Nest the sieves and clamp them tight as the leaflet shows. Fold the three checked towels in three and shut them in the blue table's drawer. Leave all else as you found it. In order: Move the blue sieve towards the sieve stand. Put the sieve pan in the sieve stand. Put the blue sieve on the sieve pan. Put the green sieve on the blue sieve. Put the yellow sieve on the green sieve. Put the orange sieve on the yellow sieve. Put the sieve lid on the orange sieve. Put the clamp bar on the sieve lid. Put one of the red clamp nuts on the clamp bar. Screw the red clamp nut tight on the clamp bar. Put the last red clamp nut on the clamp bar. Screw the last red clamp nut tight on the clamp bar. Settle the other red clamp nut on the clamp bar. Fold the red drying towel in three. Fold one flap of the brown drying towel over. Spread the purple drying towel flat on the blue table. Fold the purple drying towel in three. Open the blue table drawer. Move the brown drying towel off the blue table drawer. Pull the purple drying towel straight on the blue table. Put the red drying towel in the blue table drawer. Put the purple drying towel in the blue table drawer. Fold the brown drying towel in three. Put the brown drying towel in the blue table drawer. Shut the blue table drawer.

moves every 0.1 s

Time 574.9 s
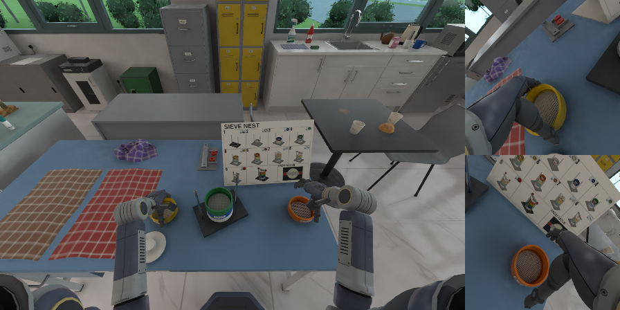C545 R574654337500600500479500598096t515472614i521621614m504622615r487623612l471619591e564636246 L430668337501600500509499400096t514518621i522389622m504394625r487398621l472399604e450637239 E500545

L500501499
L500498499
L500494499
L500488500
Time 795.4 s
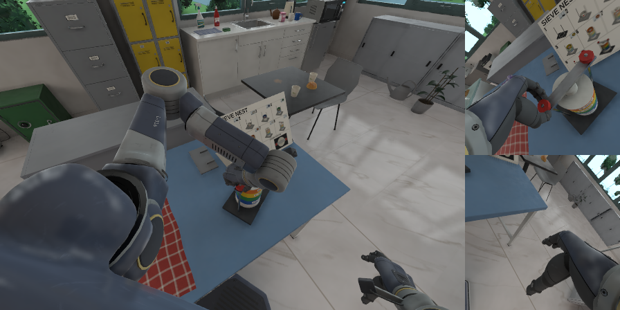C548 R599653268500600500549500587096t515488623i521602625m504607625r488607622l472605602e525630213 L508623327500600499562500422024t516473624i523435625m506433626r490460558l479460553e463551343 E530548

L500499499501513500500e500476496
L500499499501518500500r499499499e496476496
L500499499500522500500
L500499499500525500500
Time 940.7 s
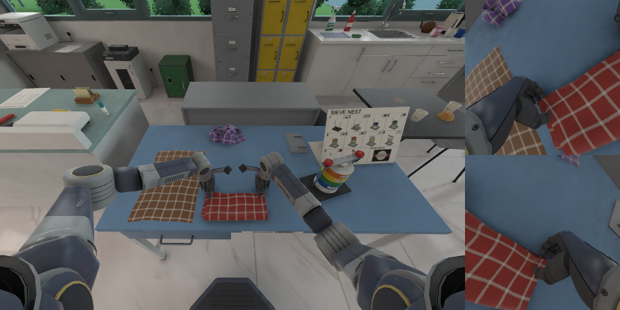C548 R532678352499591458501542591032t515523624i521571625m504571625r487571621l472573609e571624281 L476679350500591458499458409033t515477624i521429625m504429625r487429622l472427609e416590304 E500548

R500499499t500496500i500504500m500503500r500503500l500503500 Lt500504500i500496500m500497500r500497500l501497500
R500498500t500498500i500502500 L501498500r500498500
R500497501t500497500i500502500m500503500r500503500l500503500 L501497500t501503500i500498500m500497500r500497500l500497500
R500496500r500502500 L500496500
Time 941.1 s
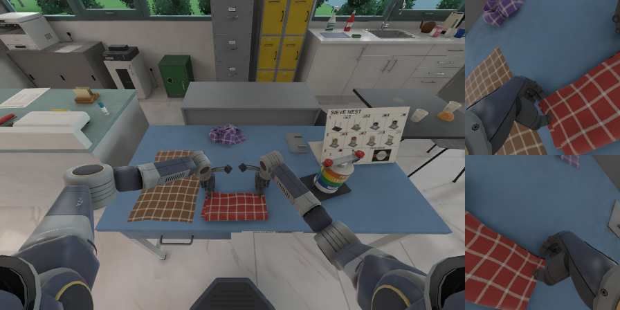C548 R532678352499591458501542591039t515520624i521574625m504574625r487575621l472577609e571623281 L476678351500591458499458409039t515480624i521426625m504426626r487425622l472424609e416590305 E500548

R500496500t500498500i500502500m500502500r500502500l500502500 L500496500t500502500i500498500m500498500r500498500l500498500e502496503
R500495501501500500500 L500494501501500500500
R500493501502500500500t500498500i500502500m500501500r500502500l500501500 L499492502502500500500t500502500i500498500m500499500r500499500l500498500
R500489501504500500500m500501500r500501500 L498489503505500500500t500501500
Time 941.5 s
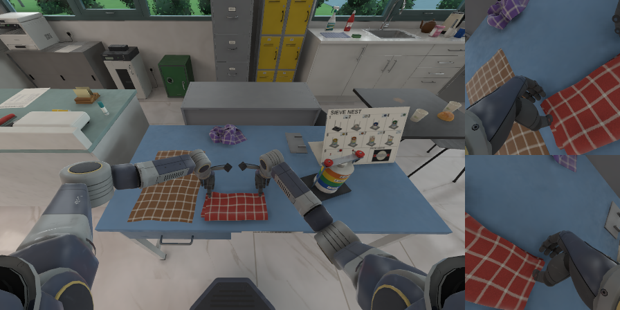C548 R532675353499592460501540592043t515518624i521576625m504576625r487576621l472578609e571623281 L476675352500591460499460409043t515482624i521424625m504424626r487424622l472421610e416588305 E500548

R500486502507500500500e505501497 L498485504507500500500
R500482502509500500500 L498481506509500500500
R500479502511500500500 L498480506511500500500
R499480502511500500500 L498481506511500500500e491490498
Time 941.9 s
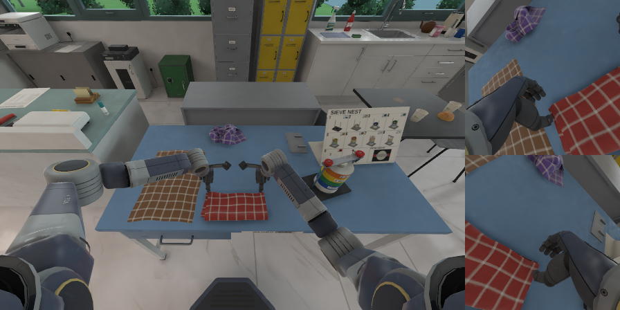C548 R532669355499596471501529596044t515517624i521576625m504576625r487577621l472578609e573625278 L475668355500596471499471404044t515482624i521424625m504424626r487424622l472421610e411584304 E500548

R499482502510500500500 L498483505510500500500e493491499
R500487502507500500500 L498487504507500500500
R500492501504500500500 L499493501504500500500
L500496501
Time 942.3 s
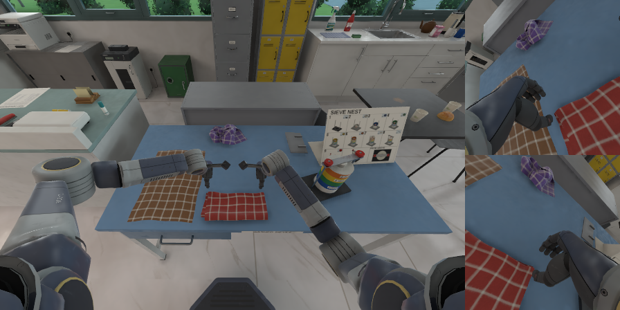C548 R532663357499598482501518598044t515517624i521576625m504576625r487577621l472578609e574626275 L474663357500598482499482402044t515482624i521424625m504424626r487424622l472421610e408581303 E500548

hold
hold
hold
B500502500
B500510500
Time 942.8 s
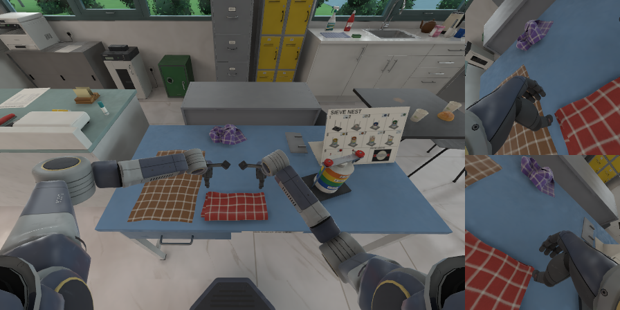C548 R532663357499598482501518598044t515517624i521576625m504576625r487577621l472578609e573626275 L474663358500598482499482402044t515482624i521424625m504424626r487424622l472421610e408581303 E500548

B501521499
B502532499
B502542499
B502550499
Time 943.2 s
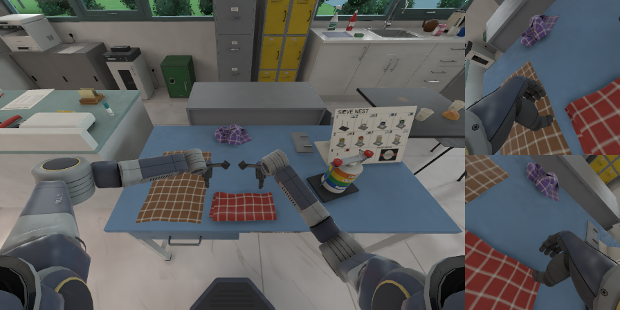C548 R531663357499598482501518598044t515517624i521576625m504576625r487577621l472578609e572626275 L473663358500598482499482402044t515482624i521424625m504424626r487424622l472421610e407581303 E500548

B502556499
B502560499
B502562499
B503563498
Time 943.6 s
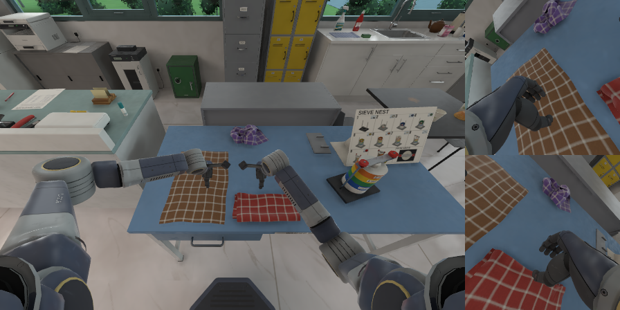C548 R532663357499598482501518598044t515517624i521576625m504576625r487577621l472578609e573626275 L474663358500598482499482402044t515482624i521424625m504424626r487424622l472421610e408581303 E500548

B503562499
L500500499 B502558499
B502553499
B502546499
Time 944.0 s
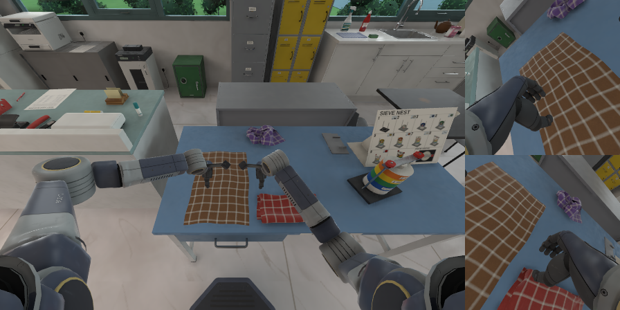C548 R532663357500598482501518598044t515517624i521576625m504576625r487577621l472578609e572626275 L475663357500598482499482402044t515482624i521424625m504424626r487424622l472421610e407581303 E500548

B502538499
B501528499
B501518499
hold
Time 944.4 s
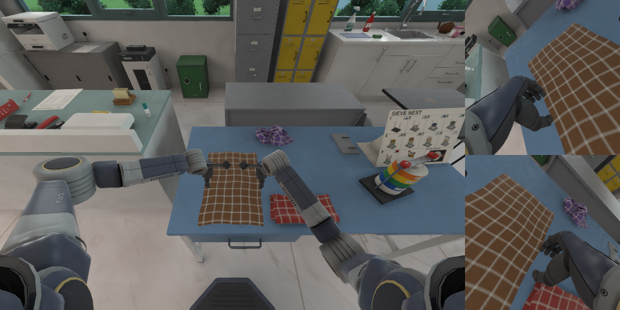C548 R533663357500598482501518598044t515517624i521576625m504576625r487577621l472578609e575626275 L475663357500598482499482402044t515482624i521424625m504424626r487424622l472421610e410581303 E500548

hold
hold
hold
hold
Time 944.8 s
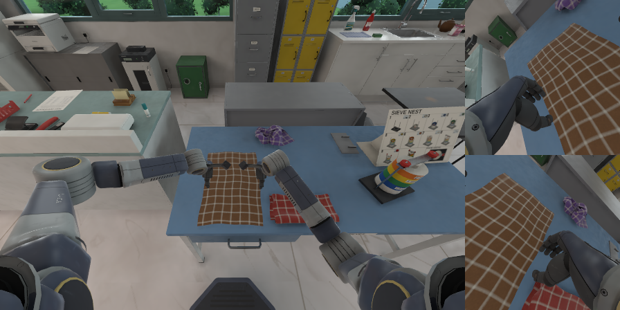C548 R532663357499598482501518598044t515517624i521576625m504576625r487577621l472578609e573626275 L474663357500598482499482402044t515482624i521424625m504424626r487424622l472421610e408581303 E500548

hold
R499501502501500500500 L499501502501500500500
R500502506l501501500 L500502505
R500505512503500500500 L501505511503500500500
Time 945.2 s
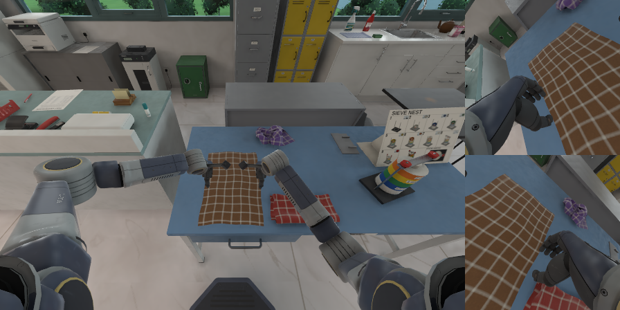C548 R532663358499599483501517599044t515517624i521576625m504576625r487577621l472579609e574626276 L474663359500599483499483401044t515482624i521424625m504424626r487424622l472421610e409582304 E500548

R500508517504500500500m500501500r500501500l500501500 L500508517504500500500t500501500m500499500r500499500
R499510522505500500500 L499511521505500500500
R498511525506499500500 L498511525506499500500e511506504
R499512525506499500500 L498512526506499500500e513508504
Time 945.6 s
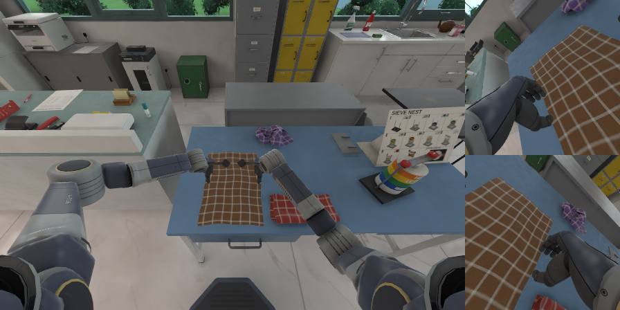C548 R531667366499599489501511599044t515517624i521576625m504577625r487577621l472579609e572624280 L474667367500599489499489401045t515483624i521424625m504423626r487423622l472421610e413585305 E500548

R499511525506500500500t500499500i500501500 L498512525506500500500i500499500l500499500e513510503
R499511525506500500500 L499512523506500500500e514508504
R499511523506500500500 L498512522506500500500e515507504
R499512519505500500500 L499512519505500500500
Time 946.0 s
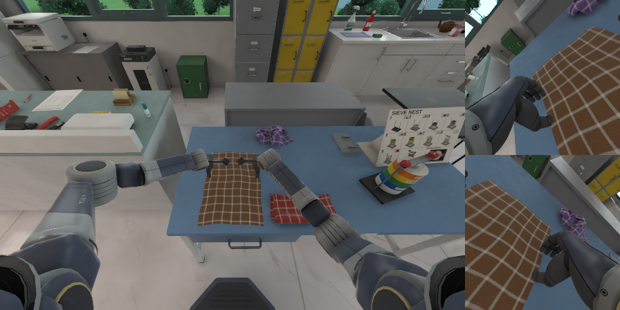C548 R531673379500600498500502600045t515517624i521577625m504577625r487577621l472579609e570621285 L473674380500600498500498400045t515483624i521423625m504423626r487423622l472420610e419588306 E500548

R499511516504500499500 L499511516504499500500
R499511511503500500500 L499511510
R500509507 L499509506502500500500
R500509503501500500500 L500508503
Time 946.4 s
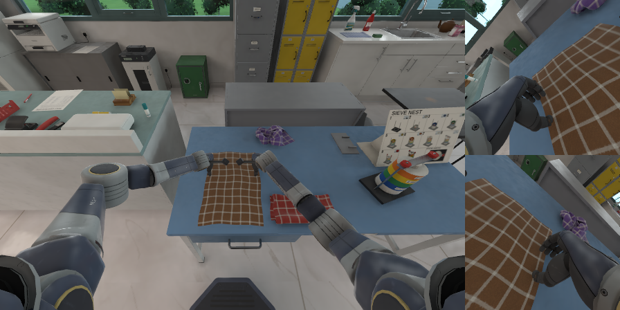C548 R530679385500600501500499600046t515516624i521577625m504577625r487577621l472579609e568619288 L472679385500600502500502400045t515483624i521423625m504423626r487423622l472420610e423592306 E500548

R500507501 L500507502
R500506500 L501505501
R500505500 L501504500
R500503499 L500504499
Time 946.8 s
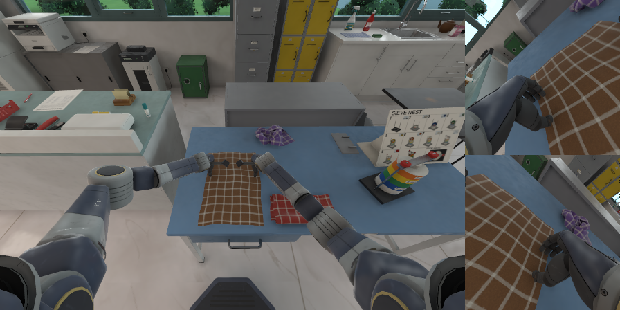C548 R530682386500600502500498600046t515516624i521577625m504577625r487577621l472579609e567619289 L473682386500600502500502400045t515483624i521423625m504423626r487423622l472420610e426594307 E500548

R500502499 L499503498
R500502499 L500502498
L500503498
R500502499 Lt500501500
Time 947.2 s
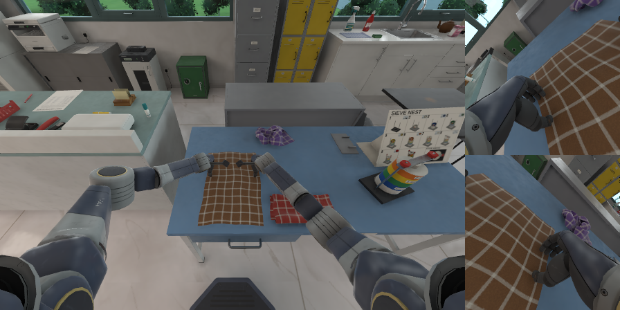C548 R530682387500600502500498600046t514516624i521577625m504577625r487577621l472579609e566619290 L473682387500600502500502400045t515483624i521423625m504423626r487423622l472420610e426594307 E500548

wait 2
Rt501504500i500498500m500499500r500495500l500495500 Lt500497500i500501500m500501499r500506500l500506500
Rt502513498i500494499m500497499 Lt501490499i500505500m501503499
Rt502522496i500489498m500494499 Lt502483497i500508499m501505499
Rt502520496i500490499m500494499r500497500l500497500 Lt502482497i500509499m500505500l500502500
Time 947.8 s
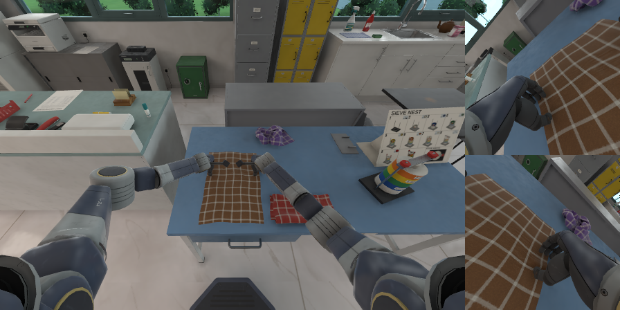C548 R530683387500600502500498600029t516528622i521571624m504574624r487573621l472575609e566619290 L473682387500600502500502400033t515475623i521428625m504426625r487428622l472426610e426594307 E500548

Rt500509499m500495500r500496500l500496500 Lt500508502i500497501m500499501r500496500l500497500
Rt500499501i500498500r500494500l500494500 Lt499515503i500494501
Rt499494503i500501501m500498501r500494500l500494500 Li500492501m500495501
Rt499493502r500495500 Lt499511501i500497500m500498500
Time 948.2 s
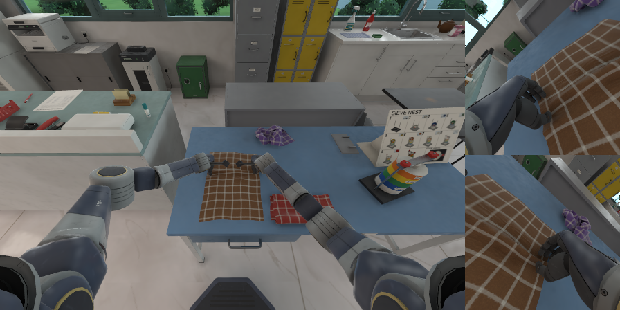C548 R530683386500600502500498600018t516535622i521565624m504569624r487567621l472568609e566619290 L473682387500600503500503400037t515477624i521424625m504425625r487425622l472423610e426594307 E500548

Rm500499501l500497500 Lt500509501i500501500
R500500499m500498500r500497500l501497500 L500500499t500508500m500501500
Lt500507500i500501500
R500500499r500499500 L500500499t500505500
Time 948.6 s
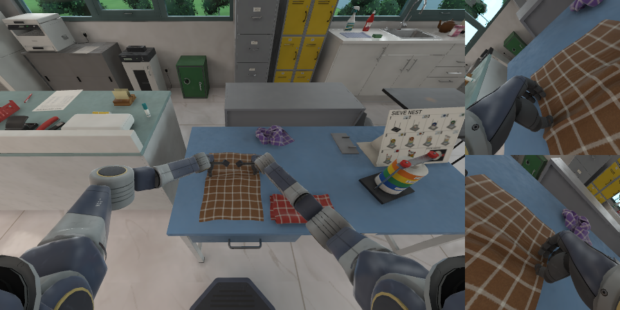C548 R530682386500600502500498600021t515531623i521566625m504567625r487563621l473565609e566619290 L473682387500600502500502400045t515485624i521425625m504425625r487424622l472423610e426594307 E500548

Lt500502500
hold
Li500499500m500499500r500499500l500498500
Rt500498501r500501500l500502500
R500501499t500496502m500499501r500505500l500505500 L500501499t500498500i500501500m500501500r500501500l500501500
Rt500501500i500499500m500500501r500501500l499500500 Lt500495500i500503500r500507500l500507500
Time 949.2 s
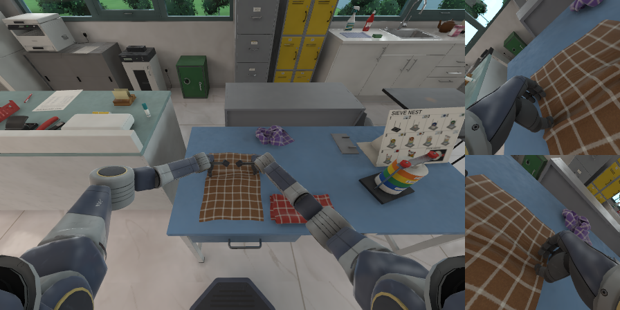C548 R530682387500600502500498600021t515531624i521566625m504567625r487565621l473567609e566619290 L473682387500600502500502400045t515485624i521425626m504425625r487425622l472423610e426594307 E500548

R500502499t501507498i500496499m500498499r500498500l500498500 L500502499t501484498i500508499m500504499
Rt501509498i500495499m500497499l500497500 L500502499t502475495i500513497m500507498l501505500
R500502499t500504499i500497500m500499500 Lm500507498r500504500l501504500
Rt500499501i500500501r500499500l500499500 Lt501493499i500505500m500505500r500505500l500505500
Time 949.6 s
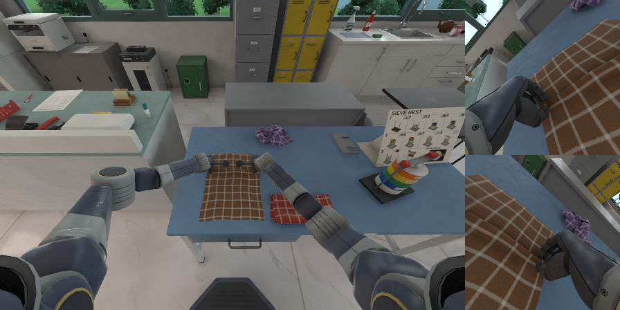C548 R530683387500600502500498600010t516538622i521561624m504564624r487562621l472564609e566619290 L473683387500600502500502400012t517462620i521438623m504432623r487432622l473430610e427594307 E500548

Rm500500501r500498500l500498500 Lt500502501m500503501r500505500l500505500
Lt499506502i500498501m500500501r500501500l500501500
Rt500498501r500498500l500498500 Lt499510503i500494501m500497501r500496500l500496500
Lt499512503i500491501m500495501r500493500l500493500
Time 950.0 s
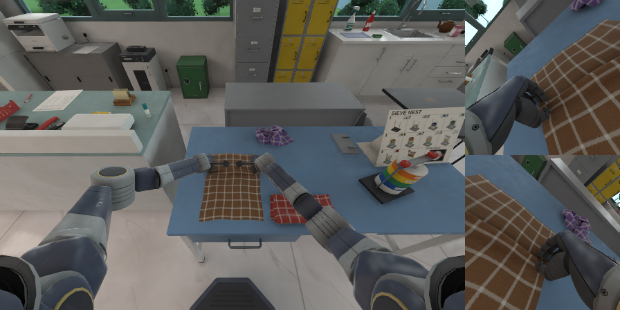C548 R530682387500600502500498600012t516536623i521562625m504564625r487560621l472562609e566619290 L473683387500600503500503400020t516469623i521434624m504432624r487433622l472431610e426594307 E500548

Rt499497501r500499500 Lt499511502i500492501m500495501
Rl500499500 Lt499510502
Rr500499500 Lt499509501
Lt500508501
